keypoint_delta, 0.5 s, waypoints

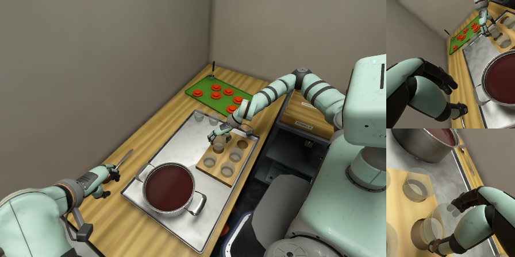R 109 682 505, 0 100 0, -99 0 -11, 54, tips 13 7 105, 18 73 106, 3 73 106. L -225 464 203, 2 98 18, -31 18 -94, 27, tips 12 -19 105, 17 -58 105, 4 -59 105. Base. Camera 772, -1 76 65, 100 2 0

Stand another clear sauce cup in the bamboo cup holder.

R501508498486500499516500501t500507500i500496500m500496500 L500500500501500504498501496t500500500i499500500m500500500 B500500500
